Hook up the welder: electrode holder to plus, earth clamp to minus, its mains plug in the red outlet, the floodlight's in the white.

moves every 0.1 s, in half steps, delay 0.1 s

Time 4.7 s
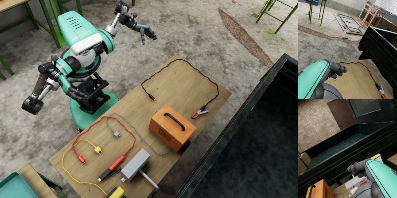C558 R431735405590542513517492402096t515488623i521606624m504606625r487607622l472604602e344790406 L520750525550555433425489434096t515512623i521394624m504394625r487393622l472396602e466757616

hold
R499494501 L499494501
R497482503e497486503 L497482503e492482503
R496468504499500499500e492470506 L496468504499500499500e486462506
R494454506e487456510 L494454503e482444507
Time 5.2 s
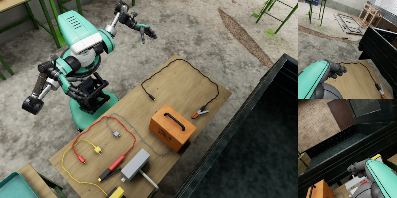C558 R431732405590542513518492402096t515488623i521606624m504606625r487607622l472604602e344789406 L520747525550555433425489435096t515512623i521394624m504394625r487393622l472396602e466756616

R496446504e496450507 L494448503e482438504
R497444500e504448504 L499444501e482438502
R501454499e500454506 L501454501e486444503
R503458497e493456507 L501458499e487446504
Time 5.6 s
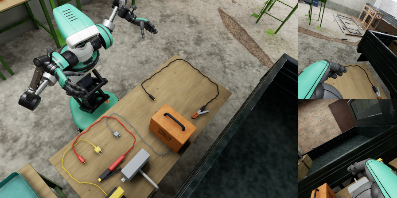C558 R430722406590542512518491402096t515488623i521606624m504606625r487607622l472604602e344779407 L519737526551554433425489435096t515512623i521394624m504394625r487393622l472396602e462744617

R501456499e492456509 L501458499e489446503
R500456500e493456507 L500458500e489446503
R500460500e493458507 L500458500e490448502
R500464500e490460507 L500462500e492450503
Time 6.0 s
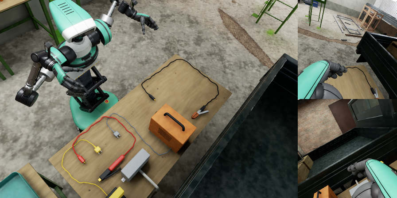C558 R430712406590542512518491402096t515488623i521606624m504606625r487607622l472604602e343770409 L519727526551554433425489435096t515512623i521394624m504394625r487393622l472396602e459732618

R501462499e492458506 L503462500e492450503
R503458500e493456507 L503460500e493448501
R503456500e496454504 L501458499e492446500
R501458499e497454506 L501458499e493446499
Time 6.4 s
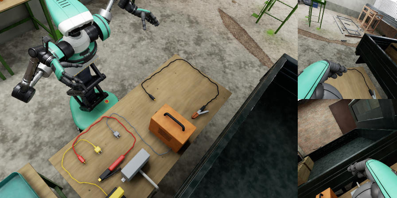C558 R431704406590542512518491402096t515488623i521606624m504606625r487607622l472604602e341761410 L519719526550554433425489435096t515512623i521394624m504394625r487393622l472396602e457722618

R503464497e490458507 L501464499e494450500
R503476497501500501500e485466507 L501476499501500501500e499458501
R503490497e490480504 L501490499
hold
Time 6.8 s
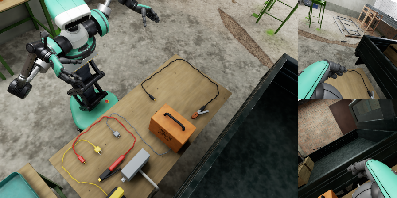C558 R431697406590542513518492402096t515488623i521606624m504606625r487607622l472604602e340752411 L520712525550555433425489434096t515512623i521394624m504394625r487393622l472396602e456711618

hold
hold
L500496500
hold
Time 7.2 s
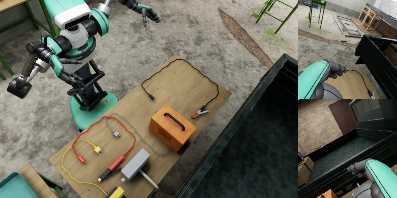C558 R431698405590542513518492402096t515488623i521606624m504606625r487607622l472604602e339751411 L520712525550555433425489434096t515512623i521394624m504394625r487393622l472396602e456710618

B503501500
B511503500
B520506500
B528508500
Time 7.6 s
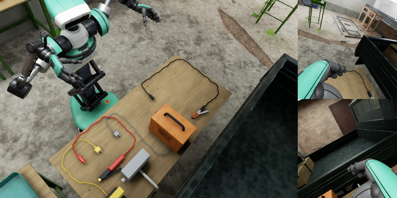C558 R432697405590542512517492402096t515488623i521606624m504606625r487607622l472604602e341751411 L521711525551554433425489435096t515512623i521394624m504394625r487393622l472396602e458710617

B534510501
B539511501
B540511500
B539511500
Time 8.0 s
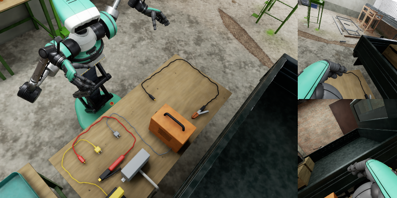C558 R449698398590542513518492402096t515488623i521606624m504606625r487607622l472604602e354751405 L537712519550555433425489434096t515512623i521394624m504394625r487393622l472396602e471710612

B536511501
B532509501
B524507500
B516504500
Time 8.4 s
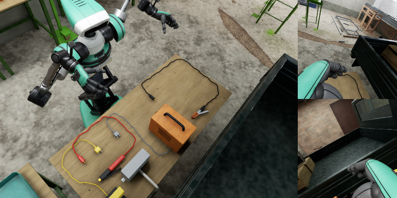C558 R463698393590543513518492402096t515488623i521606624m504606625r487607622l472604602e369751399 L551712513550555433426488434096t515512623i521394624m504394625r487393622l472396602e486710606

L492496503
hold
hold
hold
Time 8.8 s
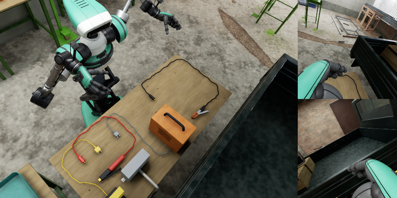C558 R465697392590542513518492402096t515488623i521606624m504606625r487607622l472604602e373751398 L553712512550555433425489434096t515512623i521394624m504394625r487393622l472396602e489710605

hold
hold
hold
hold
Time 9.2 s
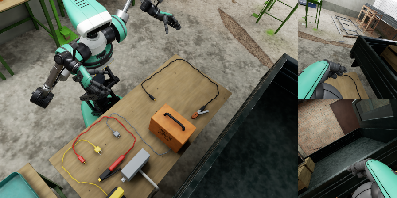C558 R465698392590542513518492402096t515488623i521606624m504606625r487607622l472604602e373751398 L554712512550555433426489434096t515512623i521394624m504394625r487393622l472396602e489710605

hold
hold
hold
E498510
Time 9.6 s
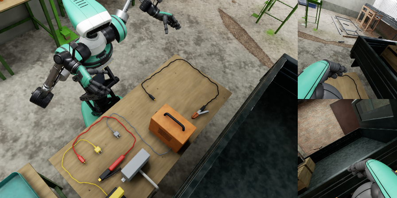C558 R465697392590542513518492402096t515488623i521606624m504606625r487607622l472604602e373751398 L553712512550555433425489434096t515512623i521394624m504394625r487393622l472396602e489710605

E493534
E487562
E484577
E486570
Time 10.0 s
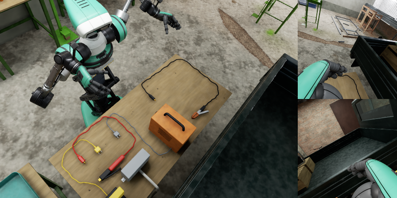C558 R465697392590542513518492402096t515488623i521606624m504606625r487607622l472604602e373751398 L553712512550555433426489434096t515512623i521394624m504394625r487393622l472396602e489710605

hold
hold
hold
hold
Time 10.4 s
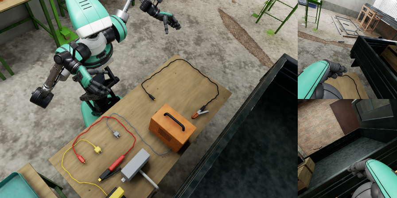C558 R465697392590542513518492402096t515488623i521606624m504606625r487607622l472604602e373751398 L553712512550555433426489434096t515512623i521394624m504394625r487393622l472396602e489710605

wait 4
Ri498500500m500487500r500495501
Ri496500500m500461491r500472499l501485506
Ri495500500m501443468r501440477l505454502
Rm502453453r502441452l507437478
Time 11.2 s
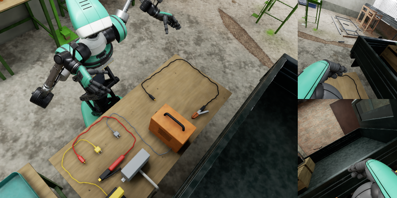C558 R465697392590542513518492402095t515488623i519606624m504590624r487598623l472601604e373751398 L553712512550555433426489434096t515512623i521394624m504394625r487393622l472396602e489710605

Ri498500500m502477459r505466447l506452454
Rm501494479r503492467l504481457
Rm501499493r500499492l500499478
Rr500500498l501500496
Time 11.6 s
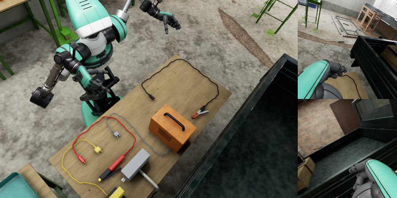C558 R465697392590542513518492402072t515488623i516605624m506544576r490540569l478538567e373751398 L553712512550555433426489434096t515512623i521394624m504394625r487393622l472396602e489710605

R503502497506500500500t500504501i500496501m500500499r499500498l501500497
R506508490518496494500t500510501i500490501
R514518480533494492500t500511501i500489501
R519526472549492486500t500513500i500487500
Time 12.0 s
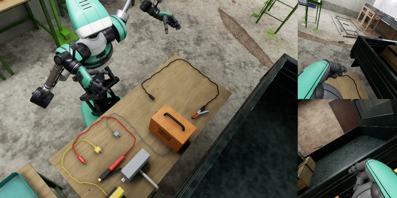C558 R466698391590540516519497402065t515492624i516600625m506544574r490540567l479539560e373752398 L553712512550555433426489434096t515512623i521394624m504394625r487393622l472396602e489710605

R524534465564492484500t500512500i500487500
R527540460577492481500t500513500i500487500
R528546458585492481500t500514500i500487500
R526550457589494479500t500505500i500496500
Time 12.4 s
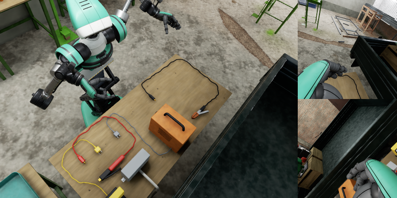C558 R470704385592518534526536411041t515508624i516584625m506544574r490540566l479539559e371757398 L553712512550555433425489434096t515512623i521394624m504394625r487393622l472396602e489710605

R525552456592496479500t501520497i501481497m500500498r500501498l500501499
R522554459593496480500t500501500i500497500m500500501r500501500l500501500
R520554462593498480500t499502500i499500500m500500501
R517554462592500482500t499495501m500500501r500500501l500500501
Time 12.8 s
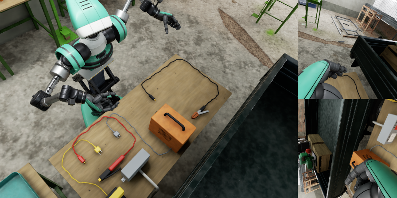C558 R475712377591483538537575445020t516522624i516570624m506544573r490540565l479539559e368764399 L553712512550555433425489434096t515512623i521394624m504394625r487393622l472396602e489710605

R514556462594502483500
R511558465594502483500
R506558466592502482500
R502558467591502480500
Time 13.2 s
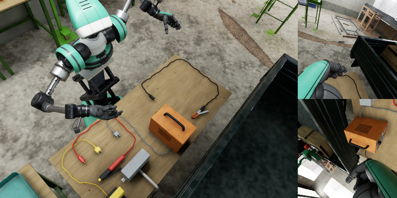C558 R479724367585449509551586510026t515519624i515575625m506543574r490541566l478540560e366772402 L553712512550555433425489434096t515512623i521394624m504394625r487393622l472396602e489710605

R496558470591504480500
R492558472592504479500
R487558473590506477500
R481560473592506476500
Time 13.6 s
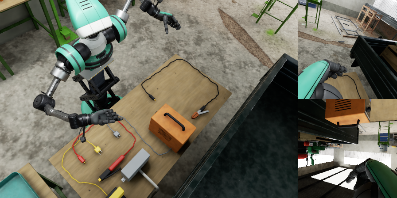C558 R478737359576443469563553557026t515519624i515575625m506543574r490541566l478540560e364783406 L553712512550555433425489434096t515512623i521394624m504394625r487393622l472396602e489710605

R477562475590508475500
R471564475589510473500
R465564476588512470500
R463566476590512469500
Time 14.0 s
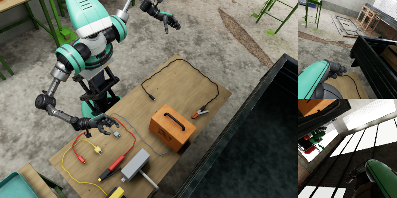C558 R473749353565459436571504570026t515519624i515575625m506543574r490541566l478540560e360794414 L553712512550555433425489434096t515512623i521394624m504394625r487393622l472396602e489710605

R459568478588514468500
R457568479585516468500
R453568481584520467500
R450570481585522465500
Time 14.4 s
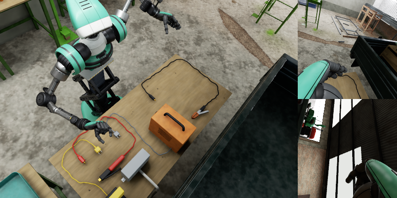C558 R463767346551500414570441541026t515519624i515575625m506543574r490541566l478540560e355802425 L553712512550555433425489434096t515512623i521394624m504394625r487393622l472396602e489710605

R449572483584524464500
R448574484582526462500
R446574486582528462500
R445576487581530464500
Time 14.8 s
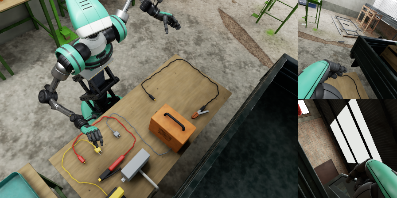C558 R452784343542540419551416485026t515519624i515575625m506543574r490541566l478540560e354809435 L553712512550555433425489434096t515512623i521394624m504394625r487393622l472396602e489710605

R443578490581534464500
R441580495579538463500e530534536
R440582496578540464500
R440582499575542464500
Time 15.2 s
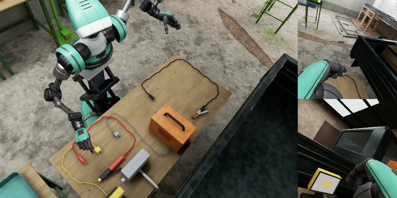C558 R439802343541571442518432429026t515519624i515575625m506543574r490541566l478540560e358816443 L553712512550555433426489434096t515512623i521394624m504394625r487393622l472396602e489710605

R439582500574546466500
R441584505574548466500
R443582509571550469500e547518506
R446576511566550472500e543514500
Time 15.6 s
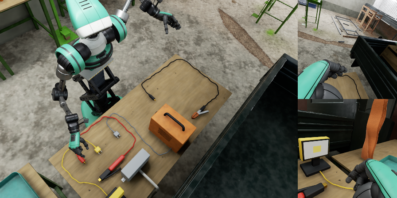C558 R427820345548583470477479405026t515519624i515575625m506543574r490541566l478540560e368822448 L553712512550555433426489434096t515512623i521394624m504394625r487393622l472396602e489710605

R450566512558546476500e538510496
R458554512548540481500
R470540511537532487500
R479528509525522492500
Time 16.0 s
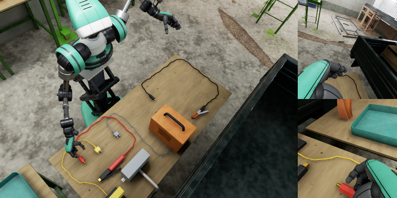C558 R417834349557581488447525419026t515519624i515575625m506543574r490541566l478540560e376825449 L553712512550555433425489434096t515512623i521394624m504394625r487393622l472396602e489710605

R488518505517514496500
R493508502
hold
R498498499
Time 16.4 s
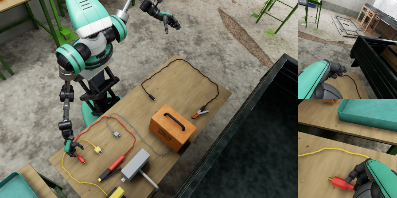C558 R414838350559580491439538430026t515519624i515575625m506543574r490541566l478540560e379825448 L553712512550555433426489434096t515512623i521394624m504394625r487393622l472396602e489710605

hold
hold
R501512490
R503526479
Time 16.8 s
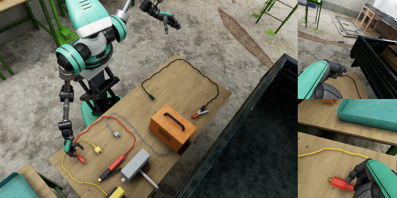C558 R414838350559580491439537430026t515519624i515575625m506543574r490541566l478540560e378825448 L553712512550555433426489434096t515512623i521394624m504394625r487393622l472396602e489710605

R502540473500502500500
R503548471
R503550481
R502544491
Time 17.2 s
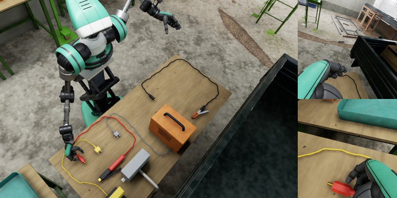C558 R414846345559580491439537430026t515519624i515575625m506543574r490541566l478540560e380825446 L553712512550555433425489434096t515512623i521394624m504394625r487393622l472396602e489710605

R500534497
R500522500
Ri500501501
hold
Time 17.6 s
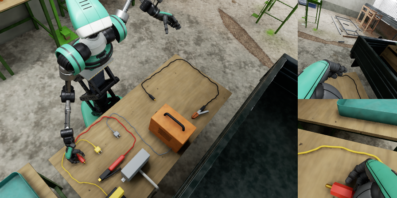C558 R414852343559580490439537430025t515519624i516573624m506543574r490541566l478540560e380825447 L553712512550555433425489434096t515512623i521394624m504394625r487393622l472396602e489710605

Ri499503501
Ri498504501
Rt500503500i499500501
Rt500505500i499497500
Rt500505500i499496500
Rt500505500i499496500
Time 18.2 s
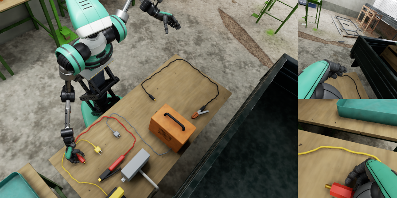C558 R414852343559580490438536430022t515521624i516570625m506543574r490541566l478540560e380825447 L553712512550555433425489434096t515512623i521394624m504394625r487393622l472396602e489710605

R502508501t500504500i499498500
Rt500504500i499498501
Rt500504500i500498501
Rt500504500i500498501
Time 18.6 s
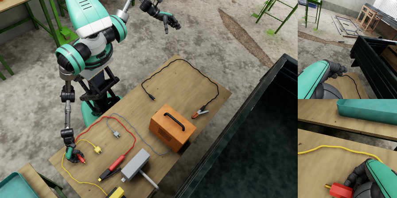C558 R414853343559580490439536430013t515526624i516564625m506543574r490541566l478540560e380825447 L553712512550555433426489434096t515512623i521394624m504394625r487393622l472396602e489710605

Rt500506499i500496499
Rt501519494i502483494m500500497r500500497l501500498
Rt503531487i505472486
Rt504535485i506469484m500500497r500500497l501500497
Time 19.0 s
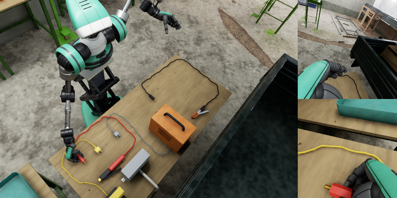C558 R414853343559580490439537430010t515528624i516562625m506543574r490541566l478540559e380825447 L553712512550555433426489434096t515512623i521394624m504394625r487393622l472396602e489710605

Rt504535485i506468484m500500497r500500497l501500497
Rm500500497
Rm500500497r500500497l500500498
Rm500500497r500500497l500500498
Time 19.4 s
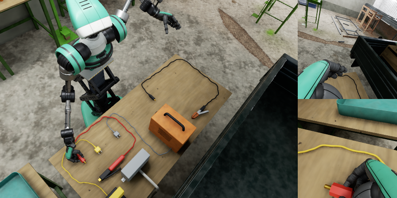C558 R414853344559580491439537430008t515529624i516561625m506544569r490540562l479540556e380825447 L553712512550555433426489434096t515512623i521394624m504394625r487393622l472396602e489710605

hold
R502498501m500500497r500501497l500501498
R502480501
R502456501t504532487i505471486m500500497r500501498l500501498
